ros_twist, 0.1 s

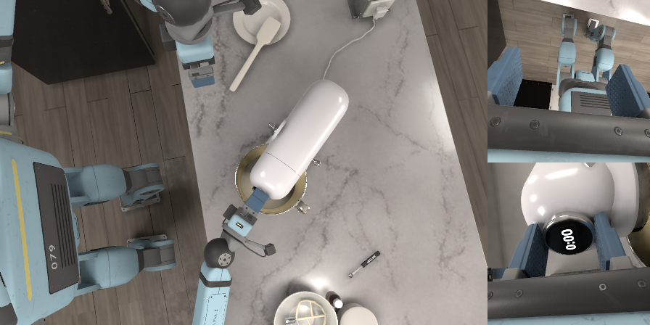R 614 -29 266, 73 68 -1, -1 -1 -100, 53. L 542 233 560, 0 0 -100, 0 -100 0, 94. Camera 560 -57 1160, 4 13 -99, 98 -20 1

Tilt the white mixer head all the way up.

right_twist: {linear: {x: 0.028, y: 0.027, z: 0.095}, angular: {x: -0.24, y: 0.22, z: -0.01}}
right_gripper: {position: 0.042}
left_twist: {linear: {x: 0.000, y: -0.001, z: 0.000}, angular: {x: 0.00, y: 0.00, z: 0.00}}
left_gripper: {position: 0.094}
